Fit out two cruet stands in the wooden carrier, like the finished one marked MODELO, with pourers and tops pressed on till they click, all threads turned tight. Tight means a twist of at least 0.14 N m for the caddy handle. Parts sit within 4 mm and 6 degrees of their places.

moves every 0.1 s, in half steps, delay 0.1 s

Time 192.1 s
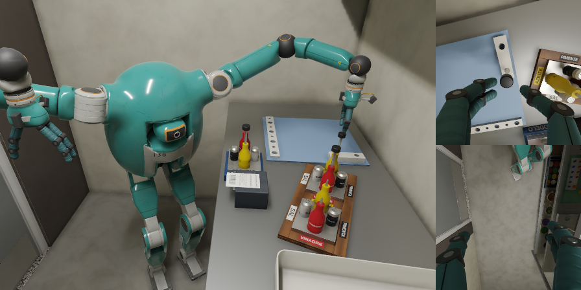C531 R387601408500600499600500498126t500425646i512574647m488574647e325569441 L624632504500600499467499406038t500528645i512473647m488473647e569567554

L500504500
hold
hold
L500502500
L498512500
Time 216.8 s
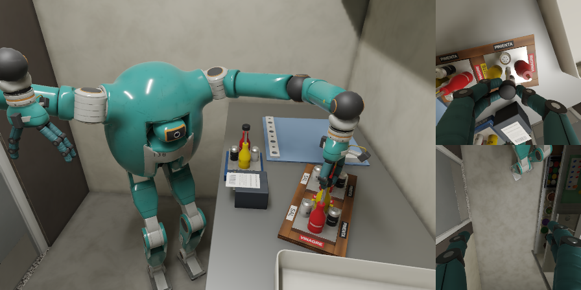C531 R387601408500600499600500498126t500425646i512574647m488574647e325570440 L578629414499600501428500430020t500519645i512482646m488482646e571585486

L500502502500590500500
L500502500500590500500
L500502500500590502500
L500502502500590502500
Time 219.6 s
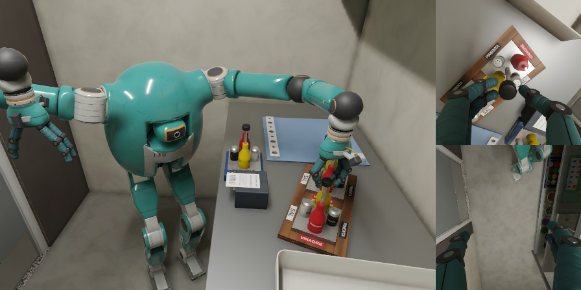C531 R387601408500600499600500498126t500425646i512574647m488574647e325570440 L578629414499600500409499458034t500526645i512475647m488475646e571586487

L502500500502380498500
L500500500500382498500
L500500500500380500500
L502500500500380500500
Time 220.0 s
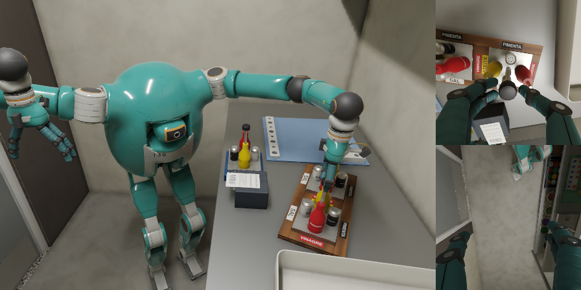C531 R387601407500600499600500498126t500425646i512574647m488574647e325570440 L578629414499600501475501403034t500526645i512475647m488475646e571586486

L502500500502380500500
L500500500502380500500
L500500500500380500500
L500500502500380498500e502494502
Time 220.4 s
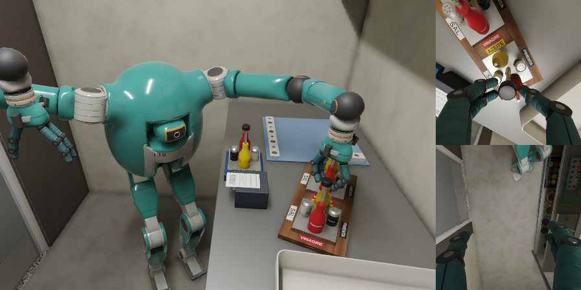C531 R387601407500600499600500498126t500425646i512574647m488574647e325570440 L579629414499600501560502420034t500526645i512475647m488475646e571586486

L502500502502380498500
L500500502500380500500
L500500502500380500500
L500500502500384500500
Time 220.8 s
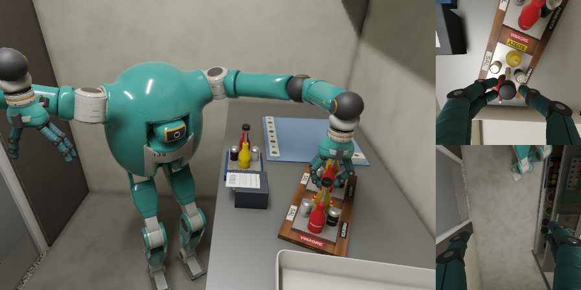C531 R387601407500600499600500498126t500425646i512574647m488574647e325570440 L579629414499600501600501496034t500526645i512475647m488475646e571586487

L500500500500402500500
L500500500500426500500
L500500500502454500500
L500500500502476500500
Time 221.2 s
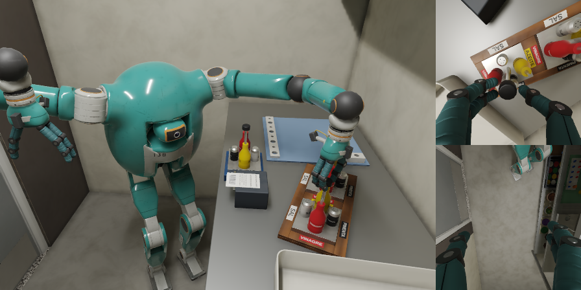C531 R387601407500600499600500498126t500425646i512574647m488574647e325570440 L579629414499600500578500563034t500526645i512475647m488475646e571586487

hold
hold
Li500501500
L500498500t500496500i500505500m500504500
L500496500
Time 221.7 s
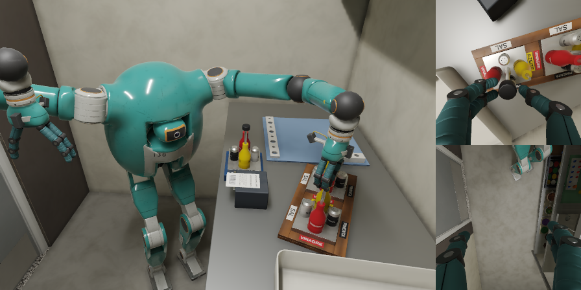C531 R387601407500600499600500498126t500425646i512574647m488574647e325570440 L579629414499600501571499571033t500526645i512475647m488475646e571586486

L500496502t500496500i500505500m500504500
Lt500496500i500505500m500504500
L500498500t500496500i500505500m500504500
L500500500500502500500t500498500i500501500m500501500
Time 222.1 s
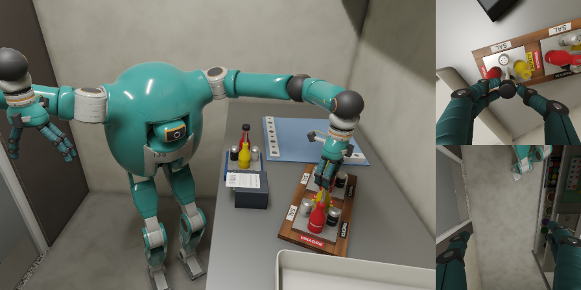C531 R387601407500600499600500498126t500425646i512574647m488574647e325570440 L579628415499600501571500571025t500521645i512480647m488479646e571586487

L500502500t500488495i500510496m500509497
Lt500476489i500520492m500518493
L500504500500514500500t500468483i500526488m500525489
L500504500498536500500t500470484
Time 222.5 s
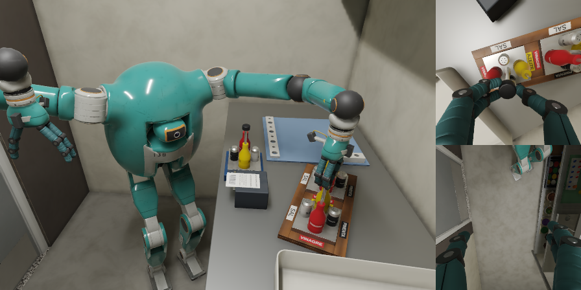C531 R387601407500600499600500498126t500425646i512574647m488574647e325570440 L579628414499600501571500570020t500519645i512482646m488481646e571586487

L502504500500558500500t500469483i500526488
L502504498500576500500
L500502498500588500500t500470484
L500502498500590502500
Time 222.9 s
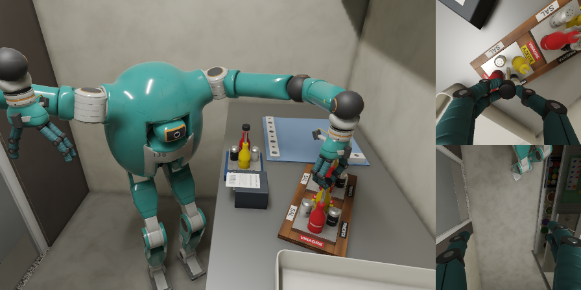C531 R387601408500600499600500498126t500425646i512574647m488574647e325570440 L579629414499600501593500538019t500518644i512482646m488482646e571586487

L500502498500590500500
L500502498500590500500
L500502500500590500500
L500502500500590500500
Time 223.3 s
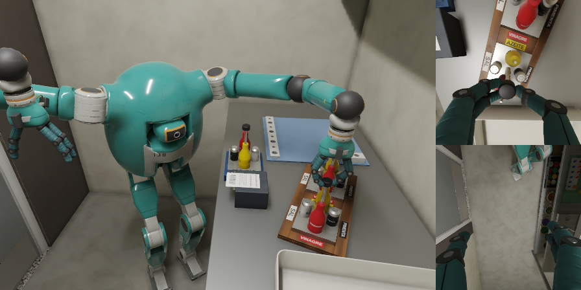C531 R387601408500600499600500498126t500425646i512574647m488574647e325570440 L579629414499600501596501472019t500518644i512482646m488482646e571586486

L500502500500590500500
L498502500500590500500
L498502500500590500500
L500504500500588500500
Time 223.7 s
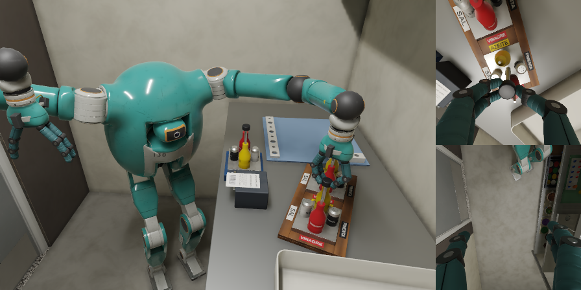C531 R387601407500600499600500498126t500425646i512574647m488574647e325570440 L579629414499600501558501419019t500518644i512482646m488482646e571586486

L500502500500588502500
L500502500500590502500
L500504502498590500500
L500502502498588500500
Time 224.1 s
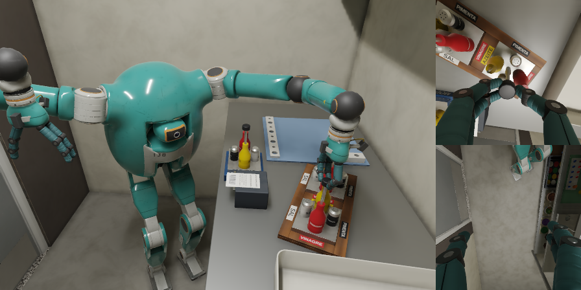C531 R387601407500600499600500498126t500425646i512574647m488574647e325570440 L578629414499600501496501400019t500518644i512482646m488482646e570586486

L500502502500588500500
L500502502500590500500
L500502502500590500500
L500502502500590500500
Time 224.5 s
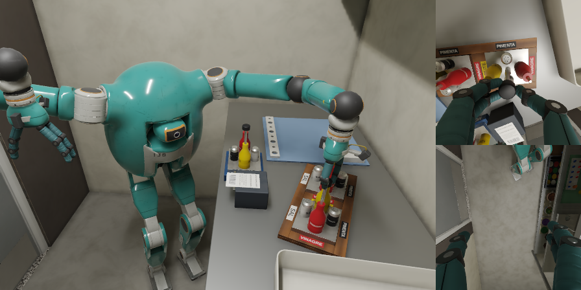C531 R387601407500600499600500498126t500425646i512574647m488574647e325570440 L578629414499600501436500423019t500518644i512482646m488482646e571586486

L502502502500588500500
L502502502500588502500
L502502502500584502500
L502502502500580500500
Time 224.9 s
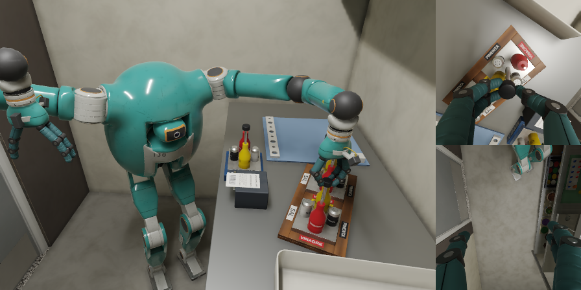C531 R387601408500600499600500498126t500425646i512574647m488574647e325570440 L578629414499600501402500479019t500518644i512482646m488482646e571586486

L502502502498566500500
L502504502500548502500
L502502500500534502500
L502502500500524500500
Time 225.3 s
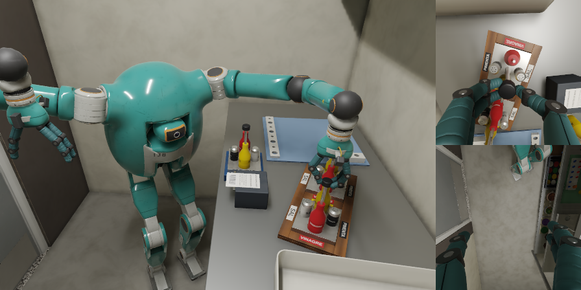C531 R387601408500600499600500498126t500425646i512574647m488574647e325570440 L578629414499600501404499527019t500518644i512482646m488482646e571586487

hold
L502502500500504500500
hold
hold
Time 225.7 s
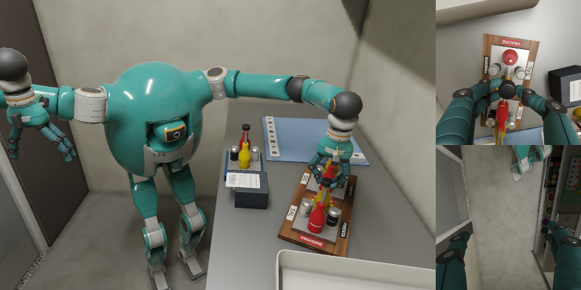C531 R387601408500600499600500498126t500425646i512574647m488574647e325570440 L578629414499600501407499537019t500518644i512482646m488482646e571586487

L502500500t500484493i500514495m500513495
Lt500500499i500501500m500501500
L502498500t500501500i500499500m500499500
Lt500502500i500497500m500497500
Lt500502500i500496500m500496500
L500500500t500505500i500492500m500493500
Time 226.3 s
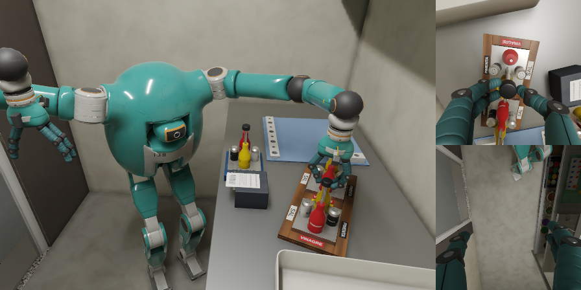C531 R387601407500600499600500498126t500425646i512574647m488574647e325570440 L578629414499600501407499537025t500522645i512480646m488480646e571586487

Lt500506500
hold
L500492500
L498474500
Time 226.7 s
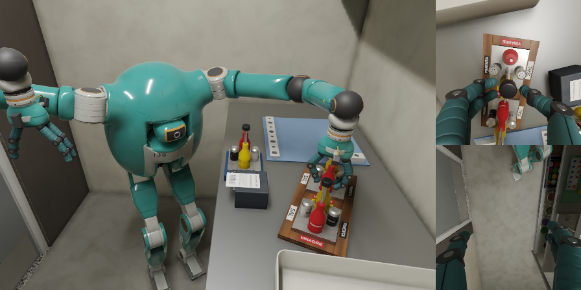C531 R387601407500600499600500498126t500425646i512574647m488574647e325570440 L578629414499600501407499537037t500528645i512473646m488474646e571586487

L494460501t500508500i500492500m500491500
L486458500500502500500t500511500i500489500m500488500e493470495
L464464498500504500500e494468499
L427476497500510500500e494470499
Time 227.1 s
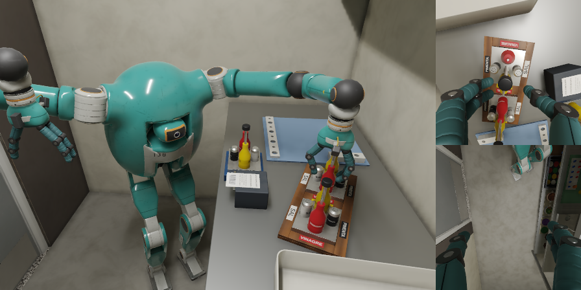C531 R387601407500600499600500497126t500425646i512574647m488574647e325570440 L576621414499600501408499538053t500536645i512465647m488466646e570582486

L399486496500514500500e494478499
L384488494500514500500e489482489
L379490497500514500500
L376486495500516500500
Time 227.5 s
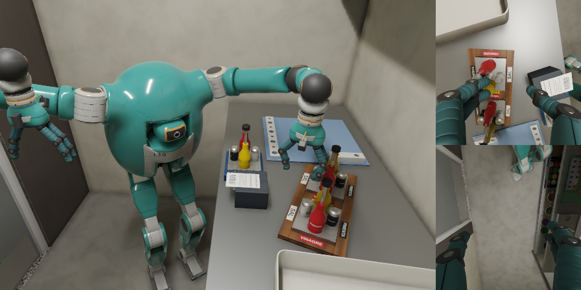C531 R387601408500600499600500498126t500425646i512574647m488574647e325570440 L554617413500600501412500547060t500539645i512462646m488462646e568577485

L383490496500516500500e474478471
L391490495498514500500e470470469
L403490496500512502500e470480469
L419492498500510502500
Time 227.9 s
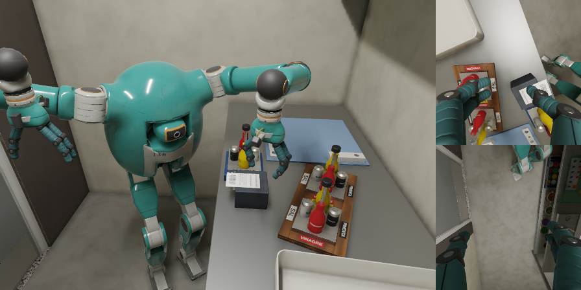C531 R387601408500600499600500498126t500425646i512574647m488574647e325569440 L529615412501600500417500556060t500539645i512462646m488462646e563573478

L439494497500508502500
L457498497500506500500
L474498499500504500500
L488498499
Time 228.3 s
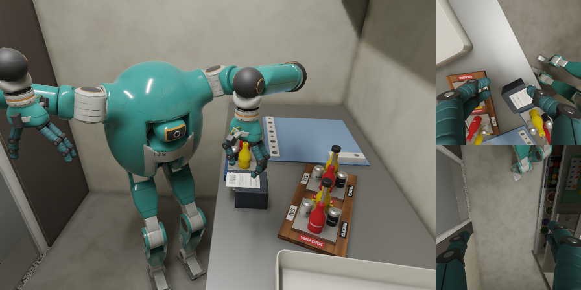C531 R387601407500600499600500498126t500425646i512574647m488574647e325569441 L517614411500600500421500561060t500539645i512462646m488462646e558571473

hold
hold
hold
hold
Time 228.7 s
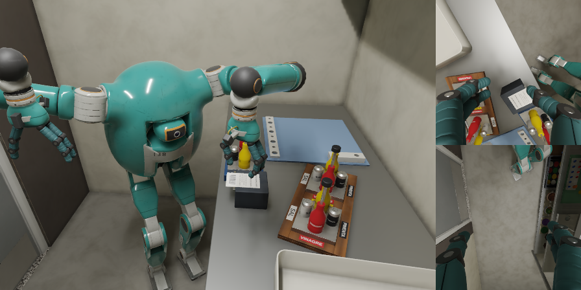C531 R387601407500600499600500498126t500425646i512574647m488574647e325569441 L516613411500600500421500561060t500539645i512462646m488462646e557571472

hold
hold
hold
hold
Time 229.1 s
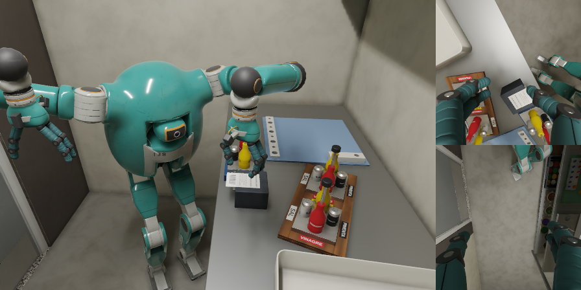C531 R387601407500600499600500498126t500425646i512574647m488574647e325569441 L516613411500600500421500561060t500539645i512462646m488462646e557571472

done
